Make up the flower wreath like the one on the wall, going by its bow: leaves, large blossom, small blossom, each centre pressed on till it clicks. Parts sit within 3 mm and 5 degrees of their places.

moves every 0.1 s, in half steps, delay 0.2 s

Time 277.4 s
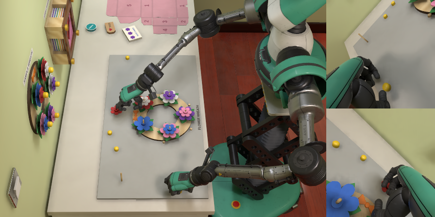C551 R464863549500600500401500486016t517525607i517569607m507543574r490541566l478539559e548797611 L518865455500600500597500476016t517475606i517432608m507456574r490459566l479461559e607771422

R457522524501512503500
R472518517501508503500
R486510508
hold
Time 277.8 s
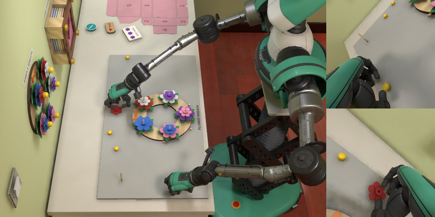C551 R454867555500600500400500494016t517525607i517569607m507543574r490541566l478539559e547796602 L518865455500600500597500476016t517475606i517432608m507456574r490459566l479461559e607771422

hold
hold
R496512495t501505499i501495500
R492524493
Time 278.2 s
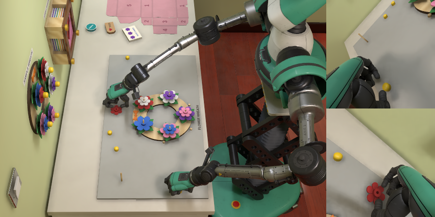C551 R453867555500600500400500495016t517525607i517569607m507543574r490541566l478539559e547796601 L518865455500600500597500476016t517475606i517432608m507456574r490459566l479461559e607771422

R494522494t501505500
R498512499i500495500
Ri500495500
Rt499496500
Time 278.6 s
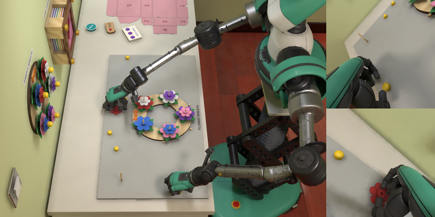C551 R452871554500600500400500495008t518530606i518563607m507543574r490541566l478539559e548796594 L518865455500600500597500476016t517475606i517432608m507456574r490459566l479461559e607771422

Rt500497500i500500501
Rt500500499i500500499m500500499r500500499
Rm500500498r500500498l501500499
Rl501500498
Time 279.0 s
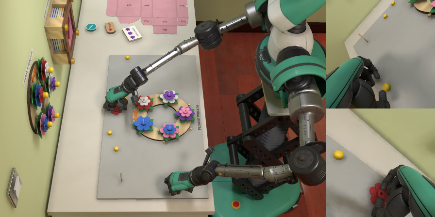C551 R452871554499600500400499495009t517528606i518560607m507543574r490541566l478539559e548796594 L518865455500600500597500476016t517475606i517432608m507456574r490459566l479461559e607771422

Rm500500498r500500498
Ri500499501
hold
hold
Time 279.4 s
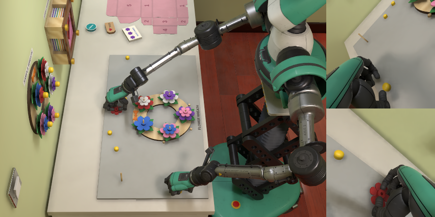C551 R452871554500600500400500495008t518530606i518561607m507543572r490541563l479539557e548796594 L518865455500600500597500476016t517475606i517432608m507456574r490459566l479461559e607771422

Rt500501500m500500499
R500498500
R501490498
R504480497500498500500i500499500
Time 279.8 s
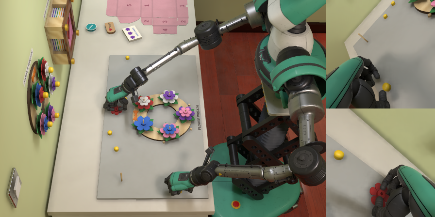C551 R452871554500600500400500495007t518530606i518560607m507543571r490541563l479539557e548796594 L518865455500600500597500476016t517475606i517432608m507456574r490459566l479461559e607771422

R513468489500494500500i500498499
R526460482500488500500e492494555
R539454471500482500500t500501500
R553452463500476500500
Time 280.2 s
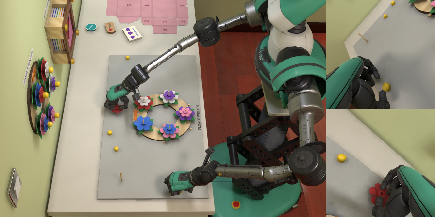C551 R455865552499600500400499490007t518530606i518560608m507543570r490541563l479539557e547795602 L518865455500600500597500476016t517475606i517432608m507456574r490459566l479461559e607771422

R562454455500474500500
R566458452500472500500
R570464450500472500500
R570472450498474499500e500494521
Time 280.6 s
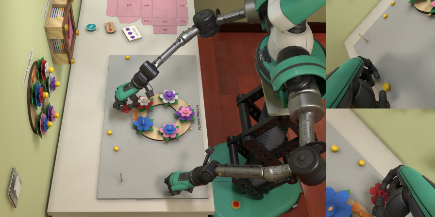C551 R468856543499600500404499472006t518531606i518560607m507543570r490541563l479539557e547795613 L518865455500600500597500476016t517475606i517432608m507456574r490459566l479461559e607771422

R563488453499476497500
R552502460501480498500
R536516472500484500500
R518522485500488500500
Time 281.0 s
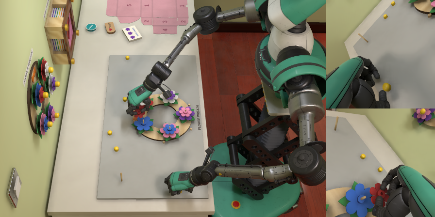C551 R481854533500600500410500456006t518531606i518560607m507543570r490541563l479539557e547795616 L518865455500600500597500476016t517475606i517432608m507456574r490459566l479461559e607771422

R505516496
hold
R500500500498500499500
hold
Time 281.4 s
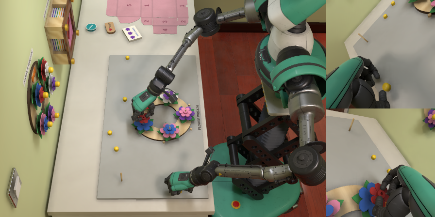C551 R483857531500600500413500452006t518531606i518560607m507543570r490541563l479539557e548796615 L518865455500600500597500476016t517475606i517432608m507456574r490459566l479461559e607771422

Rt500501499r500500499l500500499
R499500502500506500500t500502499i500498499m500501499r500500498
R498502503499512502500i500497499m500501498l500501498
R499504502r500501498
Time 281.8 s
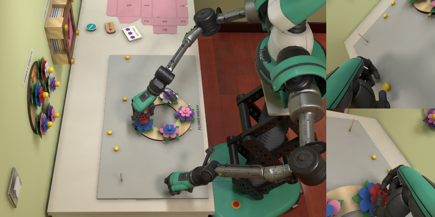C551 R483857531500600500412500453006t518531606i518560607m507543570r490541562l479539557e548796615 L518865455500600500597500476016t517475606i517432608m507456574r490459566l479461559e607771422

R500506500500504500500m500500498
R500506500l500500499
R500508500r500500499
R500510500
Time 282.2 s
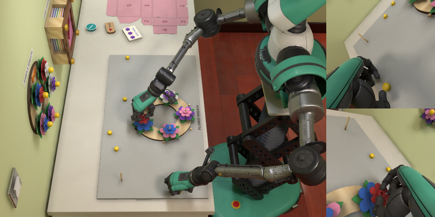C551 R483858531500600499410499457005t518532606i518560608m507544568r490541561l478540555e548797615 L518865455500600500597500476016t517475606i517432608m507456574r490459566l479461559e607771422

R502510501
hold
hold
hold
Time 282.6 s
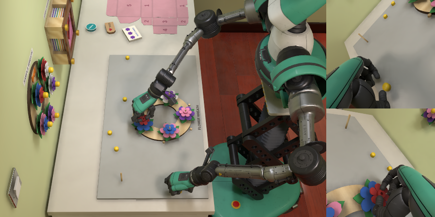C551 R483860531499600499410499457005t518532606i518559607m507544568r490541560l478540554e549798614 L518865455500600500597500476016t517475606i517432608m507456574r490459566l479461559e607771422

R500500500
R500502500
R500510500499500502500i500498500
R502518501496502503500i500499500m500500501r500500501l501500501
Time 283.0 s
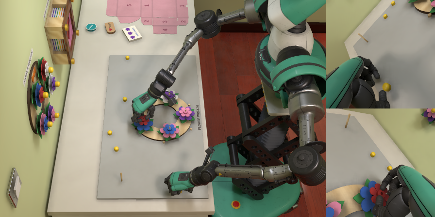C551 R483860531499600499410499457005t518532606i518559607m507544568r490541560l478540554e549798614 L518865455500600500597500476016t517475606i517432608m507456574r490459566l479461559e607771422

R500518500494502503500t500500499m500500502
R498512499r500500502l501500502
R498506499m500500502
Rr500500502l500499501
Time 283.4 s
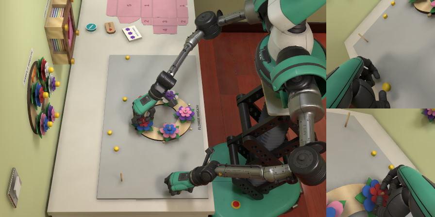C551 R483864531498600496410496458006t518531606i518560608m507544569r490541561l479540555e550800615 L518865455500600500597500476016t517475606i517432608m507456574r490459566l479461559e607771422

Rt500501500m499500502l500499501
hold
Rt500500501m500500501 L500502500t500497500i500503500
Rt500500499i500499500m501500500 L501516503t501495500i501505500
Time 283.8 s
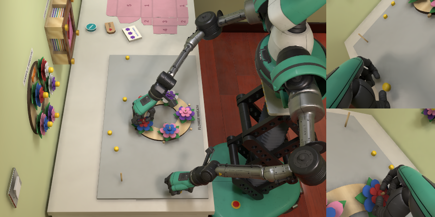C551 R483864531497600496410496457006t518531606i518559608m506544571r490541563l479539557e550800615 L518865455500600500597500476016t517475606i517432608m507456574r490459566l479461559e607771422

R498502499t500499499i500501500m501500499 L503528504
Rt500498500i500502500 L503526504i501505500
R500498500t500498500i500503500 L499514502t500498500i500505500
R500482500t500497500i500504500 Li500505500
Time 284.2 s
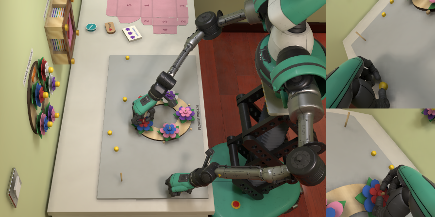C551 R483864531498600496410496457007t518530605i518560607m507544570r490541563l479539557e550800615 L519869456500600500597500476009t518470606i518437608m507456574r490459566l479461559e606773423

R498464503501500498500t500494501i499508500m500500501 L500500500t500501500i500505500
R489454519503502499500t500496500m499500502r500500501l500500501 Lt500500499i500501499
R478458540504504497500t500498500m499500503r500500502l500500502e490472526 Lm500500498r500500498l500500498
R465472563504506497500e493474533 Lt500497499i500502499m500500497r500500497
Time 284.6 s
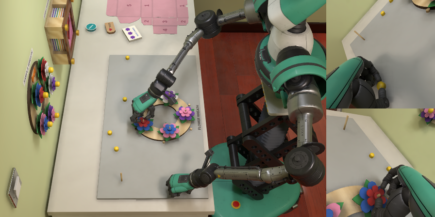C551 R482858532498600497409497458016t517525606i518567607m507544571r490541563l479539557e549798616 L518870456500600500597500476007t517471606i518441608m507456574r490459566l479461559e605773423

R456490579502508497500t500501500m500500502e500484537 Ll500500497
R452502586501510498500r500499501e504492534
R449512586503510499500e505494528 Lm500500498r500500498
R450518585500510500500
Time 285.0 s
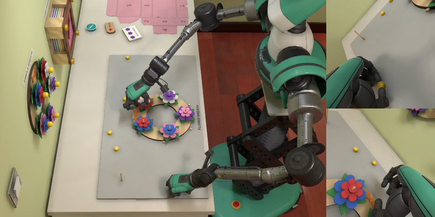C551 R473855548500600499407500463016t518525606i517569607m506543574r490541565l478539559e549794624 L518870456500600500597500476006t518469606i518439608m507456571r490460563l479461557e605773423

R455526580500510500500
R462536568500508500500
R471538552500506500500
R481538533500506500500 L501492503
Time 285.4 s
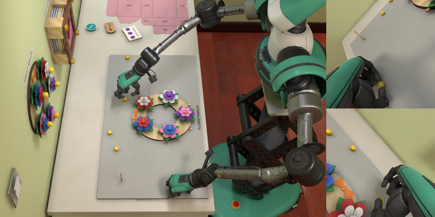C551 R464860565500600499405500470016t518525606i517569607m506544574r490540566l478539559e550795627 L518870456500600500597500476006t518469606i518439608m507456569r490460562l479461556e605773423

R491532516 L502482508
R497518505502502501500 L501476526
L503472548
L506472567
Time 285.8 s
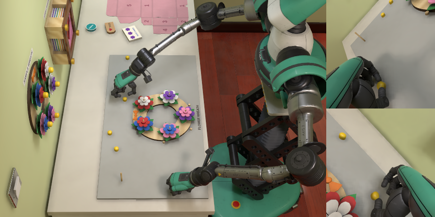C551 R461867570500600500404500472016t518525606i517569607m506544574r490540566l478539559e551797626 L519867458500600500597500476006t518469606i518439608m507456569r490460562l479461556e606772422

L508474580
R500500500 L507474591
L506476595
L509478599e458514509
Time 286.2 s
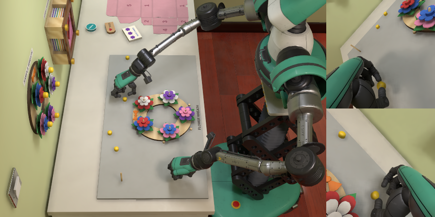C551 R461867570500600500404500473016t518525606i517569607m506544574r490540566l478539559e551797626 L520861475500600500597500476006t518469606i518439608m507456569r490460562l479461556e604773423

L510480597
L507480598
L509484599
L509484599
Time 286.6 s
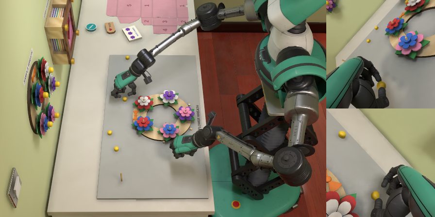C551 R461867570500600500404500473016t518525606i517569607m506544574r490540566l478539559e551797626 L523857496500600500597500476006t518469606i518439608m507456569r490460562l479461556e594777426

L509484599
L509486599
L509488599e428532551
L509490599e427530560
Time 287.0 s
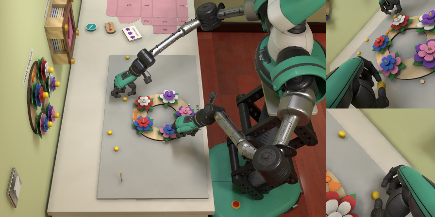C551 R461867570500600500404500473016t518525606i517569607m506544574r490540566l478539559e551797626 L525854517500600500597500476006t518469606i518439608m507456569r490460562l479461556e581785433

L508494596e433532566
L508498587e444532563
L507502573e456528558
L507508552e471522543
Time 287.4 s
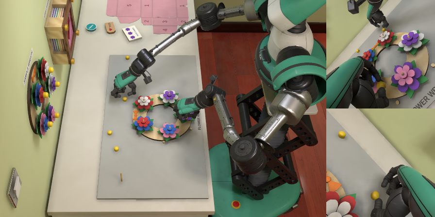C551 R461867570500600500404500473016t518525606i517569607m506544574r490540566l478539559e551797626 L527852537500600500597500476006t518469606i518439608m507456569r490460562l479461556e566792447

L504512534
L502508517
hold
hold
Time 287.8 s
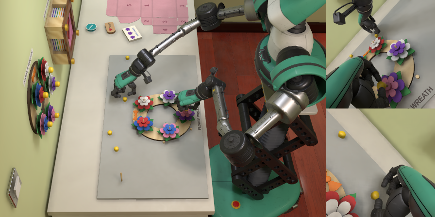C551 R461867570500600500404500473016t518525606i517569607m506544574r490540566l478539559e551797626 L528854545500600500597500476006t518469606i518439608m507456569r490460562l479461556e562795454

L499502502
L496502503
L497504501
L500506500
L500508500
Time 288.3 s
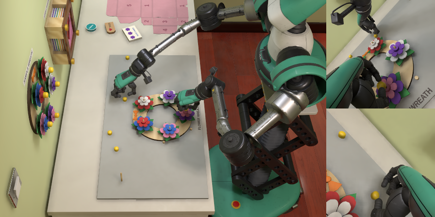C551 R461867570500600500404500473016t518525606i517569607m506544574r490540566l478539559e551797626 L527855545500600500597500476006t518469606i518439608m507456569r490460562l479461556e562796454

L500508500
L500510500
L502512501
hold
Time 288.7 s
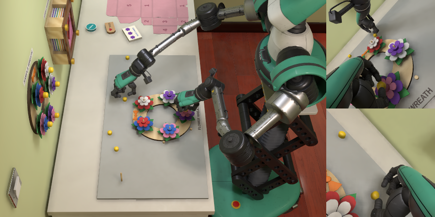C551 R461867570500600500404500473016t518525606i517569607m506544574r490540566l478539559e551797626 L527857545500600500597500476006t518469606i518439608m507456569r490460562l479461556e562797455

hold
hold
L500500500t500499500i501502499
Lt500500499i500501500
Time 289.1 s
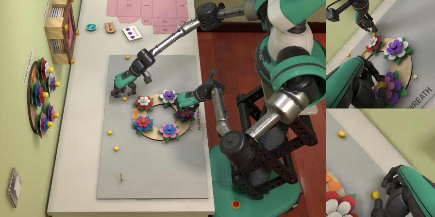C551 R461867570500600500404500473016t518525606i517569607m506544574r490540566l478539559e551797626 L527858546500600500597500476006t518469606i518439608m507456569r490460562l479461556e562797455

Lt500501500i500499500
L498496499t500502500i499498500
L498488499t500503501i500497500
L501480498t500502500
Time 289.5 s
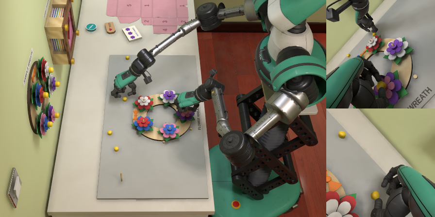C551 R461867570500600500404500473016t518525606i517569607m506544574r490540566l478539559e551797626 L527858545500600500597500476007t518470606i518438609m507456569r490460562l479461556e562797455

L501484498t500499500m500500502r500500502l500500502
Lt500499500i500499499m500500504
hold
Lr500500502l500500502
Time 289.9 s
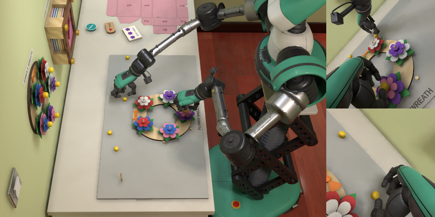C551 R461867570500600500404500473016t518525606i517569607m506544574r490540566l478539559e551797626 L527855545500600500597500476009t518471607i518436608m507456571r490460563l479461557e562796454

Lt500497500i500503500m499500502r500500503
L502502501t500495500i501505500
hold
L500502500i501505500
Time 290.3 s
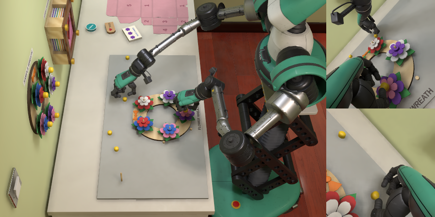C551 R461867570500600500404500473016t518525606i517569607m506544574r490540566l478539559e551797626 L527855545500600500597500476006t518468607i518438608m506457574r490460566l478461559e562796454

L500504500t500498500i500505500
Li500505500
L500504500t500498500i500505500
L500506500t500498500i501505500
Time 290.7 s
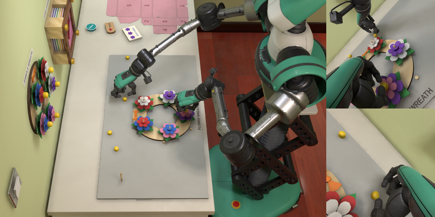C551 R461867570500600500404500473016t518525606i517569607m506544574r490540566l478539559e551797626 L527856545500600500597500476000t518465607i519444608m506457574r490460566l478461559e562796454

L500510500t500497500
L501516498t500497500i500503500
L501522498500500500500t500497500
L501526498
